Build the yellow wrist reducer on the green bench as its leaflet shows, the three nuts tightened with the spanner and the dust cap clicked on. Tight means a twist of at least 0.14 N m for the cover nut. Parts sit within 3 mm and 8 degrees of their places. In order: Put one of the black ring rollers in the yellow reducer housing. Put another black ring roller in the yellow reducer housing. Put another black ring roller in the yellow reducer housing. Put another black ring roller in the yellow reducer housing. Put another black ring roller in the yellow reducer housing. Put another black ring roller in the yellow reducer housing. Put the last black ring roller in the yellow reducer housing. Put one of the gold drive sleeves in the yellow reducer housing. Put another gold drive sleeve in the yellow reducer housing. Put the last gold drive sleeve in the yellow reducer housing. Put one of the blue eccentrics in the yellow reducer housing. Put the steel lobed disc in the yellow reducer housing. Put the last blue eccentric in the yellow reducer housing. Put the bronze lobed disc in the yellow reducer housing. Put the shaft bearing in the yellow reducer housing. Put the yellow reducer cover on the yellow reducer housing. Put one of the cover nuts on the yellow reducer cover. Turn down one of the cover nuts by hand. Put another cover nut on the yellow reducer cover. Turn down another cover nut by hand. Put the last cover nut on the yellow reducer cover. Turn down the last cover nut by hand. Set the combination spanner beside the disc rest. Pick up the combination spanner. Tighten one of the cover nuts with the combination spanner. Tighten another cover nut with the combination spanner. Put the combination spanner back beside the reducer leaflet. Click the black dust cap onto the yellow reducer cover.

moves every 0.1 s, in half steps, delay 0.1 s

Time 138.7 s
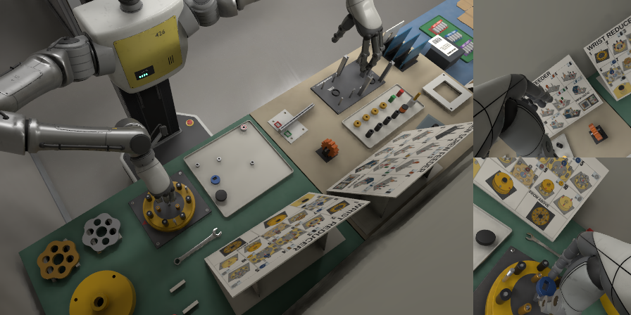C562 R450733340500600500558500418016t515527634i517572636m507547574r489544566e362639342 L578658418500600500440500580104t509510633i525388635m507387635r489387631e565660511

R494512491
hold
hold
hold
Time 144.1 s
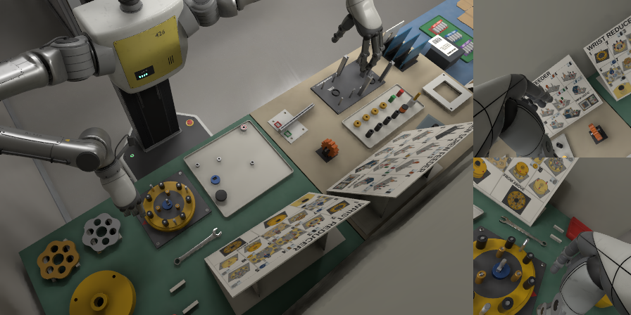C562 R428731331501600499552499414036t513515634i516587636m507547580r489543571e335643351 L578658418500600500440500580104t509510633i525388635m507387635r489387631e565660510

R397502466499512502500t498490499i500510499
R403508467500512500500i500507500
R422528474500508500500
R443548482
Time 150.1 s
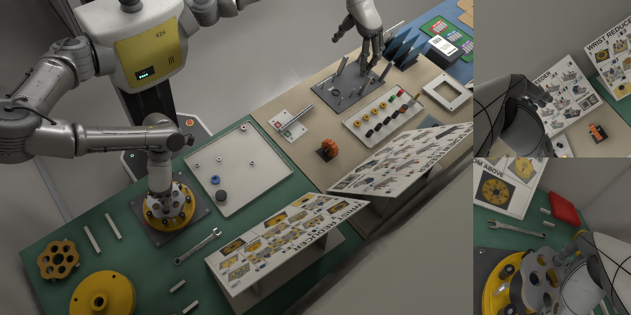C562 R450737343492600499501499400046t512511634i519596636m507549568r489547560e387640339 L578658418500600500440500580104t509510633i525388635m507387635r489387631e565660510

R495508504498502499500t505545488
R495508504t505545488
R498506503t505545488
R498506503500500500500t505545488
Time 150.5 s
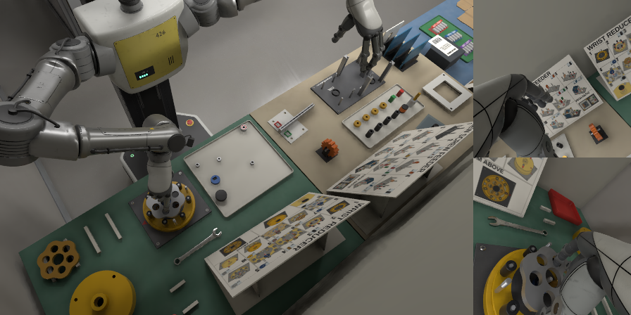C562 R450739343492600499500499400046t512511634i519596636m507549568r489547560e388642338 L578658418500600500440500580104t509510633i525388635m507387635r489387631e565660510

R497506501t506545488
R497508501t506545488
R497508501t506545488
R497508501t506545488
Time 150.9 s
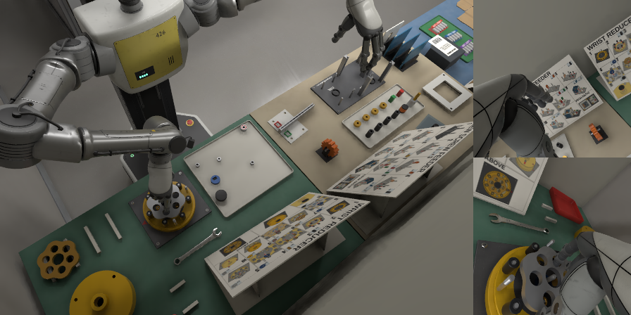C562 R450742343492600499500499400046t512511634i519596636m507549568r489547560e389643338 L578658418500600500440500580104t509510633i525388635m507387635r489387631e565660510

R497506501t506545488
R497506501t506545488
R497506501t506545488
R499508502t506545488
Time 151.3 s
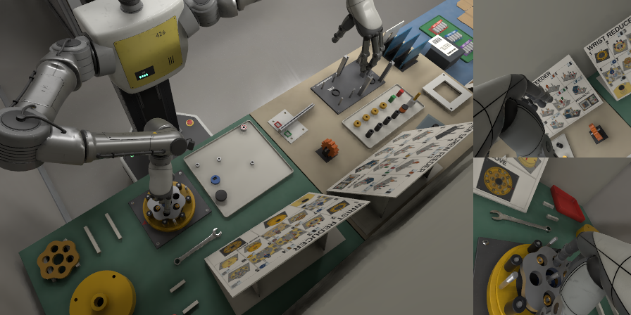C562 R450745343492600499500499400046t512511634i519596636m507549568r489547560e390645337 L578658418500600500440500580104t509510633i525388635m507387635r489387631e565660510

R499508502t507545488
R497508501t507545488
R497506501t507545488
R497506501t507545488
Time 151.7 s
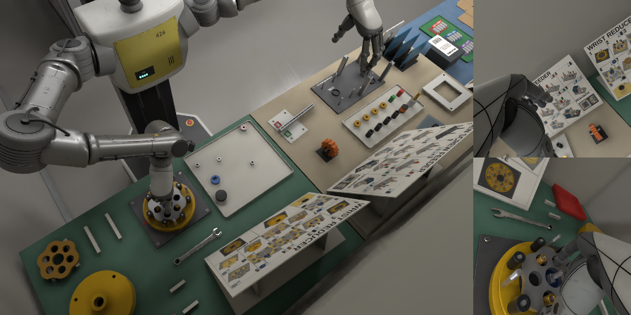C562 R450747343492600499500499400046t512511634i519596636m507549568r489547560e391647337 L578658418500600500440500580104t509510633i525388635m507387635r489387631e565660510

Rt507545488
R499500502t507545488
hold
R499496502
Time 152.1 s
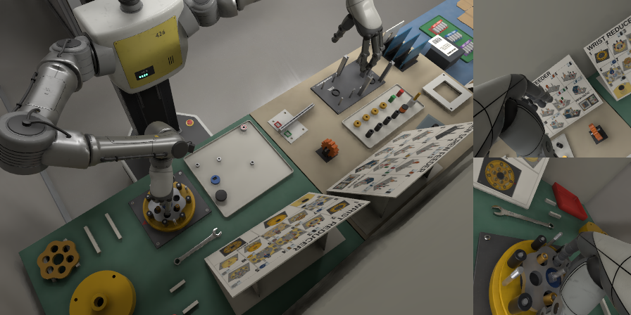C562 R450748343492600499500499400046t512511634i519596635m507549567r489547560e392647336 L578658418500600500440500580104t509510633i525388635m507387635r489387631e565660510

hold
hold
hold
hold
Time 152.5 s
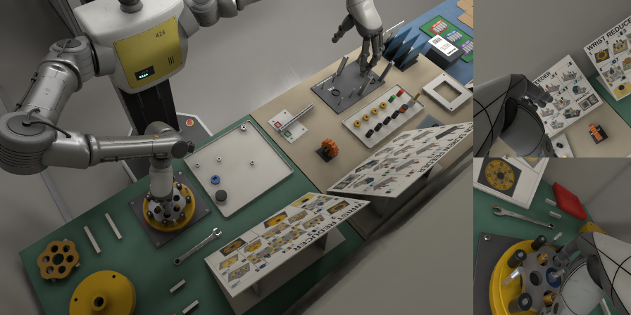C562 R450748343492600499500499400046t512511634i519596635m507549567r489547560e392647336 L578658418500600500440500580104t509510633i525388635m507387635r489387631e565660510

hold
R499500502t507541491i502453490
R499500502500500500500t503519498i499478499
Rt500499500i500501500
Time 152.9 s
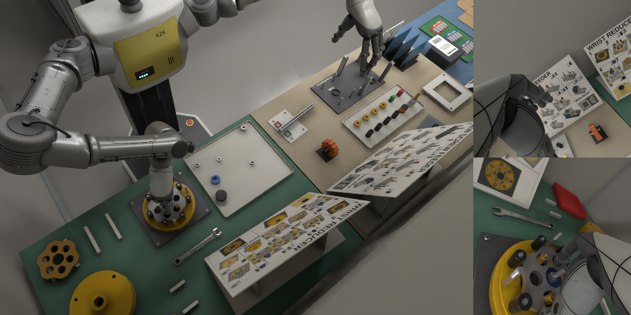C562 R450748343492600499500499400046t512511634i519596635m507549567r489547560e392647336 L578658418500600500440500580104t509510633i525388635m507387635r489387631e565660510

hold
Ri501501500
Rt500501500i500501500
Rt500500499i500502500
Rt499496500i500505500m500499502r500499502
Rt499492500i499505500m500498508r500498505
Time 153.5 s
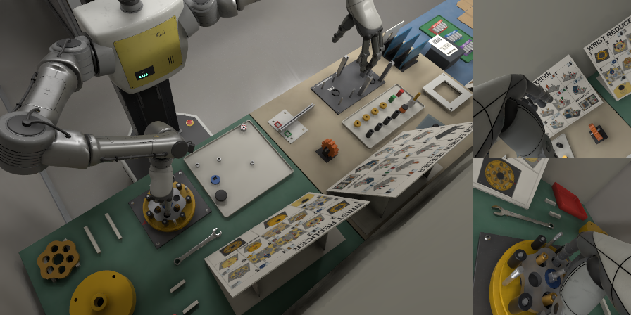C562 R450748343492600499500499400051t512507634i518599635m507549567r489547560e392648336 L578658418500600500440500580104t509510633i525388635m507387635r489387631e565660510

Rt499494500i498503500m500499507r500499506
Rt500499500i499499500m500500511r500499506
R500486500i499498500m500500510r500499505
R500464500t500502500i499497500m499500509r500498504
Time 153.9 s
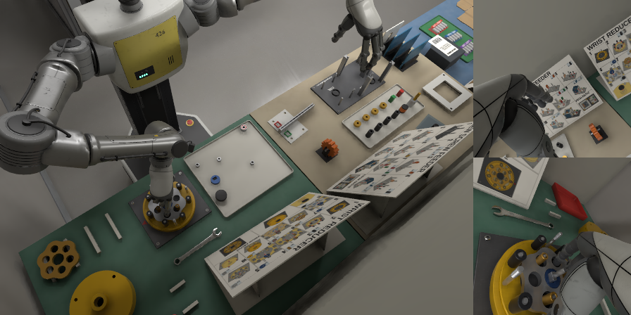C562 R450748343492600499500499400058t510501634i517603635m507547575r489545567e392647336 L578658418500600500440500580104t509510633i525388635m507387635r489387631e565660510

R502438504i499497500m499501505r500499503
R508416510t500502500i500499500m500500499
R514428511500510500500t501505500i500497500m500500497
R514460511500524500500t501508500i500494500
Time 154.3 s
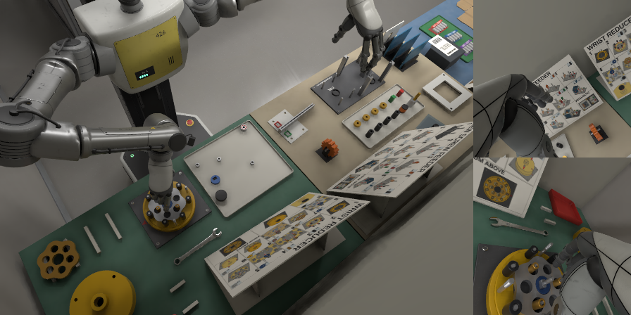C562 R451736344492600499500499400055t511503634i516600635m506547584r489543571e388641339 L578658418500600500440500580104t509510633i525388635m507387635r489387631e565660510

R515486509500534500500t502510500i500491500m500500498
R516496508498538499500t502510501i500490500
R517498510498540499500t502511501i500490500e556504508
R520498514498540499500i500490500
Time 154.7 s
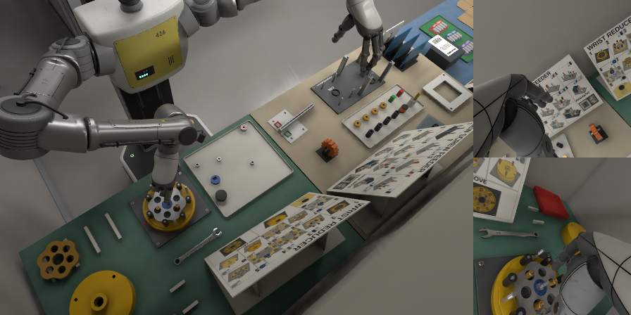C562 R455731346493600500479498402039t513513634i516590635m506547580r489544571e395639340 L578658418500600500440500580104t509510633i525388635m507387635r489387631e565660510

R521498515498538499500t500505499i501493499m500500499r500500499
R523498516498538499500t499495500i500499500m501500500r500500501
R523500516498538499500t500497500i500499500m500500501r500500501
R524500514498538499500t500501500m500500501
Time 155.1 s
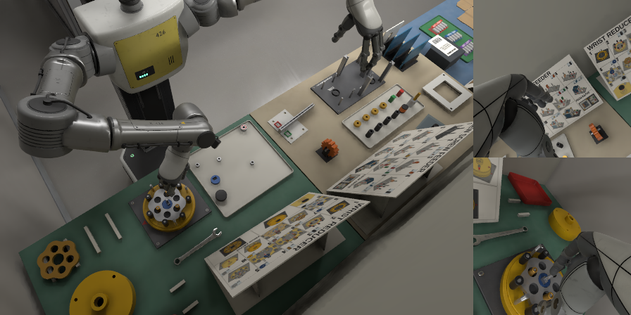C562 R460731349494600501452497412028t514520634i517581635m507547580r489544571e406641342 L578658418500600500440500580104t509510633i525388635m507387635r489387631e565660510

R522500513498538499500t501518497i501483497m500500498r500500498
R521498515499538497500t500501500i499500500m500500499r500500499
R523500516499538497500t500498500i500503500m500500501e542502516
R523500516500538500500m500500501r500500501e545494522
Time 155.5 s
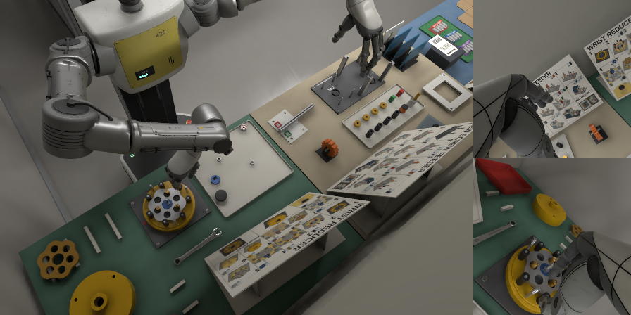C562 R465731352495600501429497429016t515528633i517573634m507547579r489544571e415644344 L578658418500600500440500580104t509510633i525388635m507387635r489387631e565660510

R524498514498538499500e540500519
R524498514499538497500
R521498515499538497500
R521500515499538497500
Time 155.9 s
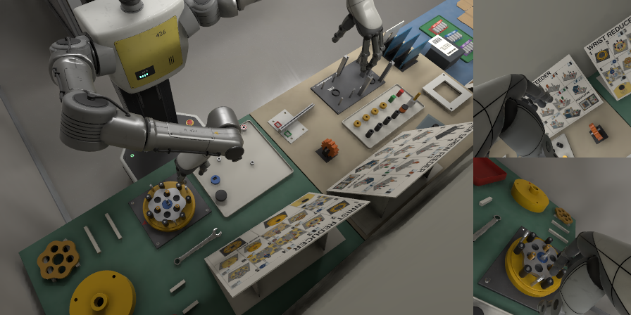C562 R471731356496600502411497455026t514521634i517580635m507547580r489544571e424645348 L578658418500600500440500580104t509510633i525388635m507387635r489387631e565660510

R521500515498538499500
R521498515498538499500
R522498513499538497500
R522500513499538497500
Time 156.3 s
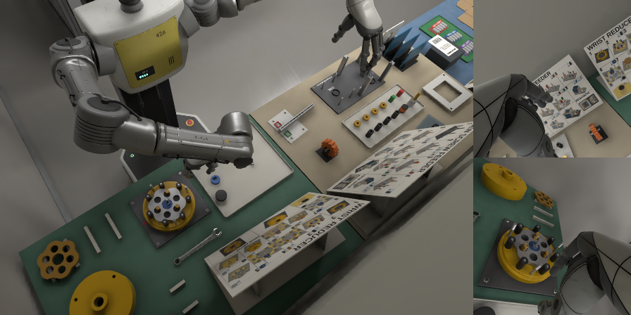C562 R476731359497600501402497479026t514521634i517580635m507547580r489544571e428648349 L578658418500600500440500580104t509510633i525388635m507387635r489387631e565660510

R520502514499538497500
R516502512499538497500
R513502510499538497500
R511502509498538499500
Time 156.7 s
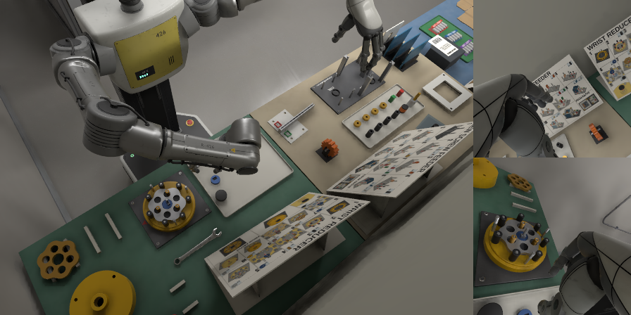C562 R481731361499600501400499507026t514521634i517580635m507547580r489544571e431651349 L578658418500600500440500580104t509510633i525388635m507387635r489387631e565660510

R509502508498538499500e505514499
R509504508499538497500e502514497
R516522512501528498500e512524500
R525546517501514498500
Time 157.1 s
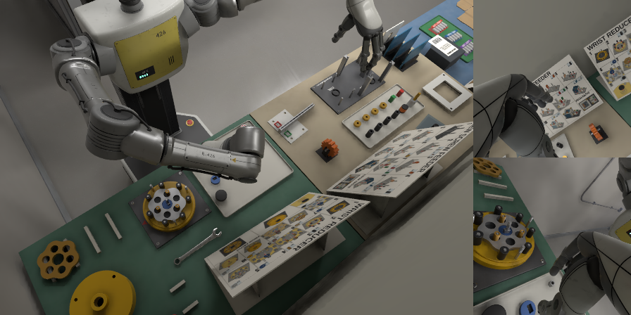C562 R484732363499600500406499534026t514521634i517580635m507547580r489544571e431654349 L578658418500600500440500580104t509510633i525388635m507387635r489387631e565660510

R523556516
R511552509
R501534503
R496514500
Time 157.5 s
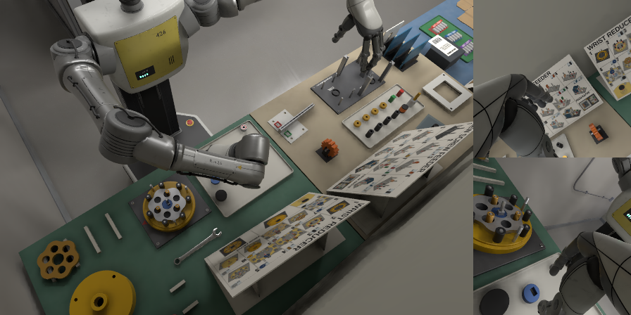C562 R488743366499600500408499540026t514521634i517580635m507547580r489544571e436663350 L579658418500600500440500580104t509510633i525388635m507387635r489387631e565660510

hold
hold
R494512499500504500500
R490528494500506500500
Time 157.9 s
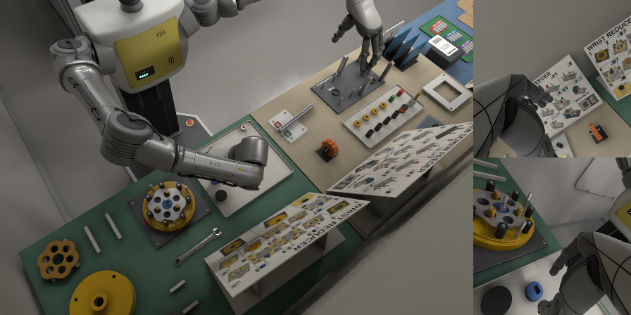C562 R488744366500600500408500540026t514521634i517580635m507547580r489544571e436663349 L578658418500600500440500580104t509510633i525388635m507387635r489387631e565660510

R490536494
R493536496500502500500
R496530500
R496522502
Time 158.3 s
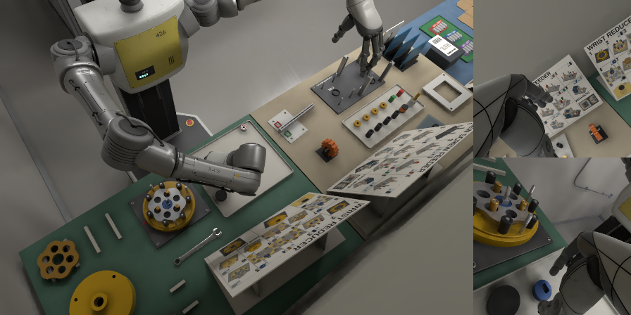C562 R487751364499600500410499543026t514521634i517580635m507547580r489544571e436667348 L578658418500600500440500580104t509510633i525388635m507387635r489387631e565660510

R496510502
hold
Ri500500501
hold
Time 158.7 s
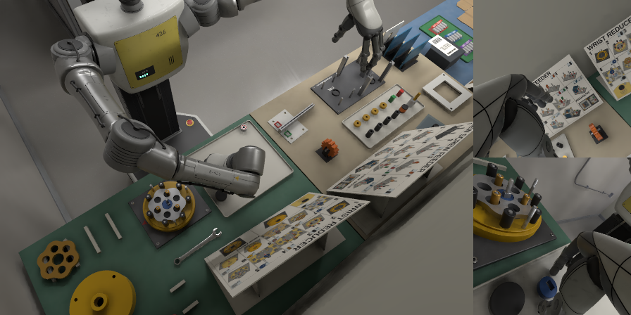C562 R487754365499600500410499543026t514521634i517580635m507547580r489544571e437669348 L578658418500600500440500580104t509510633i525388635m507387635r489387631e565660510

hold
hold
hold
Ri499500499
hold
R496500500
hold
hold
R497498501i500500501
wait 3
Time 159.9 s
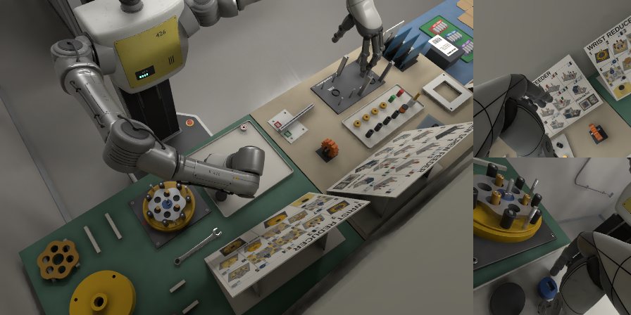C562 R487754364499600500410499543026t514521634i516580636m507547580r489544571e436669348 L578658418500600500440500580104t509510633i525388635m507387635r489387631e565660510

R497498501t500503501i500495500
Rt500504501i500493500
Rt500504500
Rt501506500i500493500
Rt501506500i500493500
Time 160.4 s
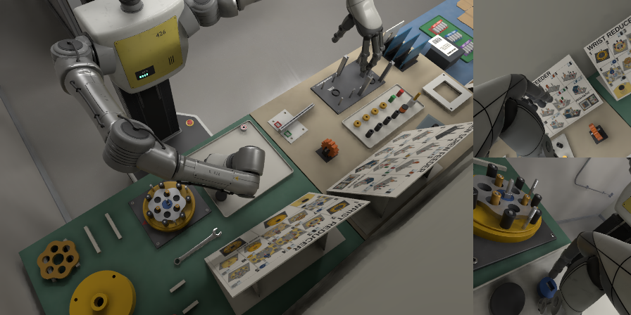C562 R487754364499600500410499543018t514526634i516574636m507547580r489544571e436669348 L578658418500600500440500580104t509510633i525388635m507387635r489387631e565660510

Ri501493500
Rt500504499i501494498r500500499
Ri501494498m500500497r500500497
hold
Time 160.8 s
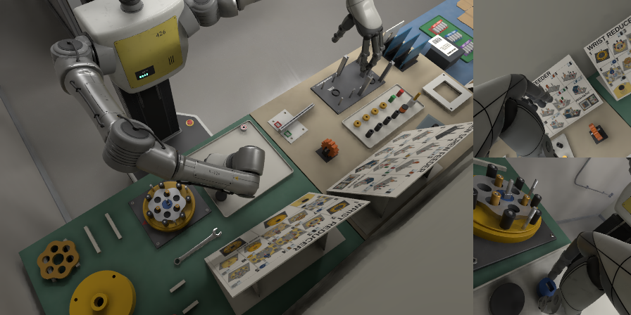C562 R487754364499600500410499543017t515526635i516571636m507547580r489544571e436669348 L578658418500600500440500580104t509510633i525388635m507387635r489387631e565660510

Rm500500496r500500497
R497494501i500496499m500500497r500500497
R497488501
R497482501
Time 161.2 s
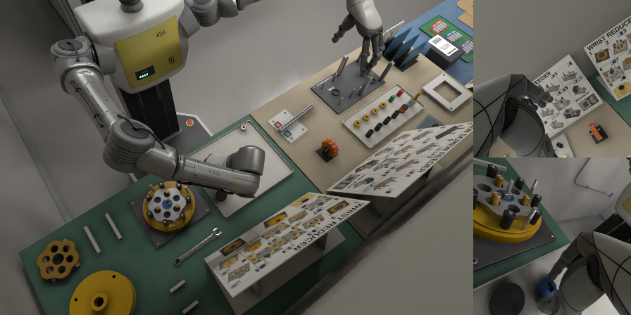C562 R487754364500600500410499543017t515526635i516571636m507547575r489544567e436669348 L578658418500600500440500580104t509510633i525388635m507387635r489387631e565660510

R497480501
R497484501
hold
R497496501
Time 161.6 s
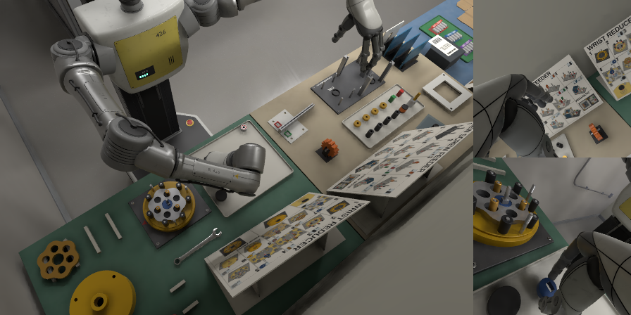C562 R487751364499600500410499543017t515526635i516571636m507547575r489544566e436667348 L578658418500600500440500580104t509510633i525388635m507387635r489387631e565660510

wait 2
R497486501
R497470501
R497454501
R494446499
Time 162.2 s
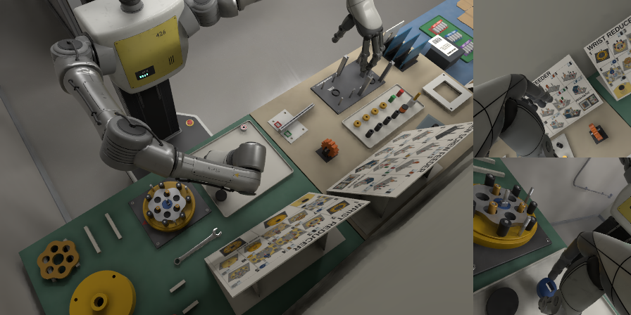C562 R487747365500600500410500543017t515526635i516571636m507547575r489544566e435664348 L578658418500600500440500580104t509510633i525388635m507387635r489387631e565660510

R487442494
R480444490500498500500
R476458486500488500500e486468501
R478474487502478501500
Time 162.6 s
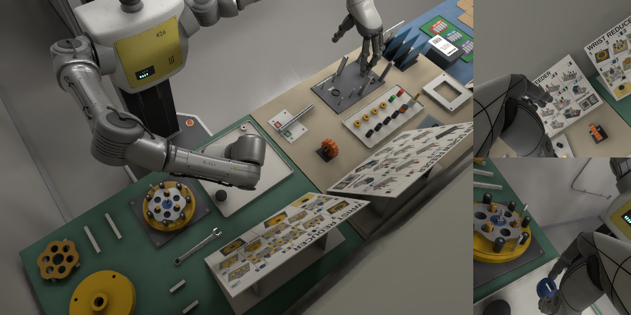C562 R485736363500600500409500542017t515526635i516571636m507547575r489544566e432658347 L578658418500600500440500580104t509510633i525388635m507387635r489387631e565660510

R478486489501470503500
R480490490499464502500
R479494488500462500500
R474494484500464500500
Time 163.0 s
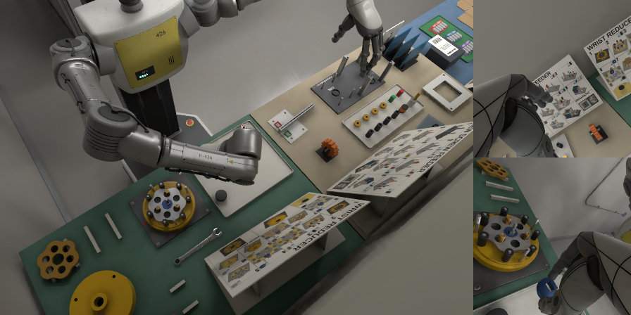C562 R481733360499600500402499519017t515526635i516571636m507547575r489544566e429652348 L578658418500600500440500580104t509510633i525388635m507387635r489387631e565660510

R471496482500464500500
R469496481498462499500
R467498480500462500500
R466498482499464502500
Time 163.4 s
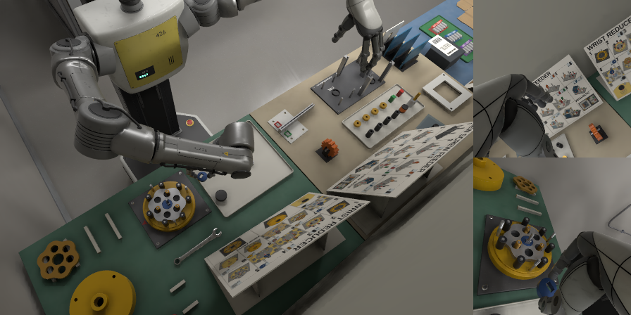C562 R476732357500600500400500496017t515526635i516571636m507547575r489544566e426650347 L578658418500600500440500580104t509510633i525388635m507387635r489387631e565660510

R466498482499464502500
R467498480500462500500
R467498480500462500500
R467498480500464500500e474482496
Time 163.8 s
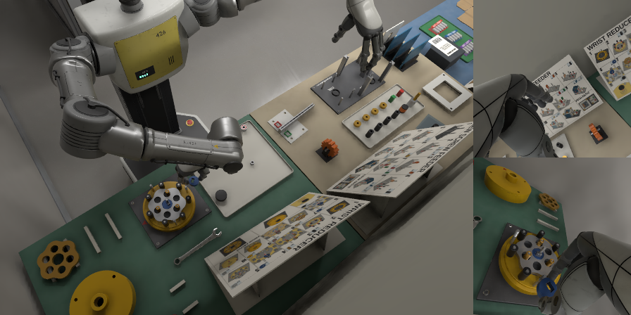C562 R470732353499600500405500469017t515526635i516571636m507547575r489544566e420646345 L578658418500600500440500580104t509510633i525388635m507387635r489387631e565660510

R467498480498464499500e472480497
R467498480498464499500
R467496480500464500500
R467498480499464502500
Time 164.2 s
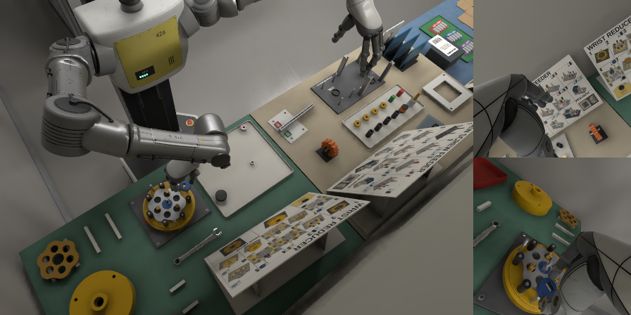C562 R463732348500600500417500444017t515526635i516571636m507547575r489544566e413642344 L578658418500600500440500580104t509510633i525388635m507387635r489387631e565660510

R467498480499462502500t501506499m500500499r500501499
R467498480500462500500
R468498483500464500500
R472498485500464500500
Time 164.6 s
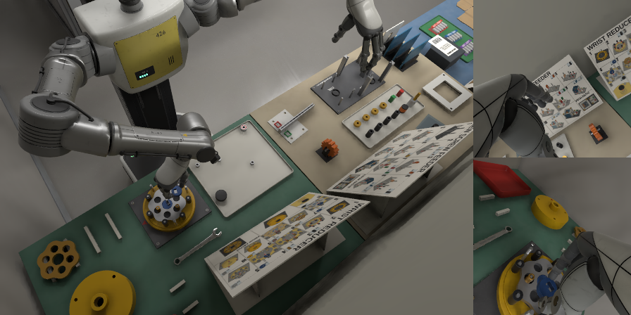C562 R457732344499600500435500424017t515526634i516571636m507547574r489544565e404639342 L578658418500600500440500580104t509510633i525388635m507387635r489387631e565660510

R478498487498466499500
R481502489498470499500
R482510491500482500500
R482516491
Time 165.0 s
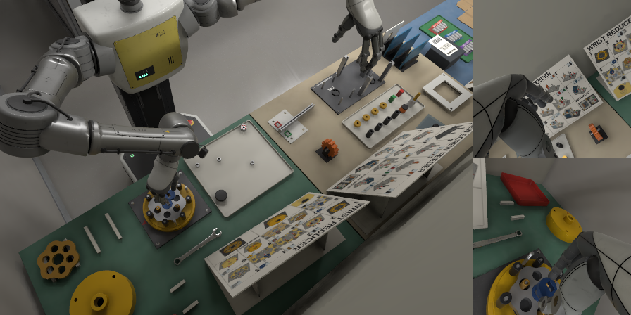C562 R453733341500600499456499410017t515527634i516571636m507547574r489545565e395638341 L578658418500600500440500580104t509510633i525388635m507387635r489387631e565660510

R488512493
hold
hold
hold
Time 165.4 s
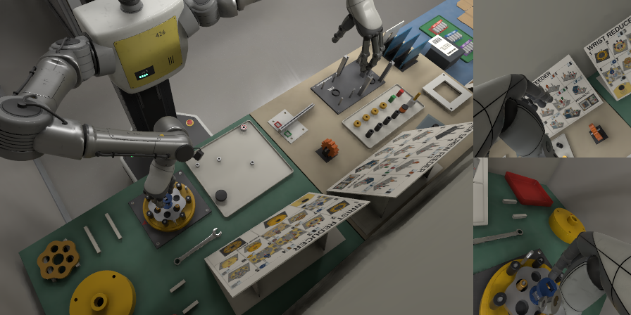C562 R450735339500600500458499409017t515527634i516571636m507547574r489545565e393639340 L578658418500600500440500580104t509510633i525388635m507387635r489387631e565660510

R498500503500498500500
R497504505500496500500
R498508503500496500500e507502500
R499508502e509502501
R499508502
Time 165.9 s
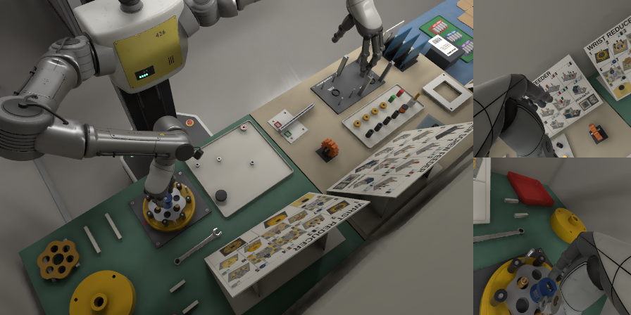C562 R450736340499600500460499408017t515527634i516571636m507547574r489545565e393639340 L578658418500600500440500580104t509510633i525388635m507387635r489387631e565660510

R497508501
R497510501
R497510501
R497510501
